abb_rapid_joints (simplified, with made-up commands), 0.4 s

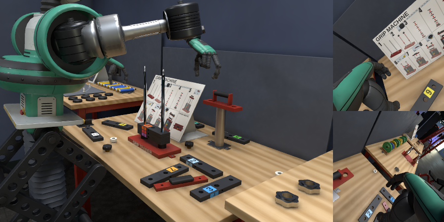R joints 109 28 -96 84 73 -116 124, 545 -178 347, -1 0 -100, 24 -97 0, 64, tips 15 7 124, 23 86 125, 6 87 125, -10 40 66, -21 39 60. L joints 35 98 -40 114 76 -45 28, 462 421 241, 0 1 -100, -100 -1 0, 64, tips 15 -7 124, 24 -86 125, 6 -87 125, -10 -40 66, -21 -39 59. Torso joints 285. Base. Camera -217 -977 483, 57 78 -25, 81 -58 2
T_ROB_R: MoveAbsJ [108.6,28.1,-96.0,84.4,72.6,-115.6,124.3], v10, fine, tool0;
T_ROB_R: g_MoveTo 64.5;
T_ROB_R: Set_thumb [15.3,7.0,124.1];
T_ROB_R: Set_index [23.5,86.4,125.4];
T_ROB_R: Set_middle [6.0,86.6,125.0];
T_ROB_R: Set_ring [-9.8,40.1,65.8];
T_ROB_R: Set_little [-21.0,38.9,59.6];
T_ROB_L: MoveAbsJ [35.4,98.2,-39.7,113.9,76.3,-45.1,27.5], v10, fine, tool0;
T_ROB_L: g_MoveTo 64.3;
T_ROB_L: Set_thumb [15.3,-7.2,124.0];
T_ROB_L: Set_index [23.9,-86.5,124.9];
T_ROB_L: Set_middle [6.1,-86.5,125.3];
T_ROB_L: Set_ring [-10.0,-40.1,66.1];
T_ROB_L: Set_little [-21.1,-39.4,59.2];
Set_torso [284.5];
Set_base [0.0,0.0,0.0];

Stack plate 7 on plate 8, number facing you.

T_ROB_R: MoveAbsJ [108.6,28.7,-96.0,84.8,72.5,-115.5,124.1], v150, fine, tool0;
T_ROB_R: g_MoveTo 64.8;
T_ROB_R: Set_thumb [15.1,6.4,124.0];
T_ROB_R: Set_index [23.5,86.7,125.4];
T_ROB_R: Set_middle [6.0,86.5,125.0];
T_ROB_R: Set_ring [-9.9,40.2,65.8];
T_ROB_R: Set_little [-20.8,38.8,59.7];
T_ROB_L: MoveAbsJ [35.5,98.1,-39.4,114.4,75.8,-45.7,28.2], v100, fine, tool0;
T_ROB_L: g_MoveTo 64.4;
T_ROB_L: Set_thumb [15.5,-6.5,124.0];
T_ROB_L: Set_index [24.0,-86.3,124.9];
T_ROB_L: Set_ring [-10.0,-40.1,65.9];
T_ROB_L: Set_little [-20.9,-39.5,59.2];
Set_base [-0.2,33.4,0.1];
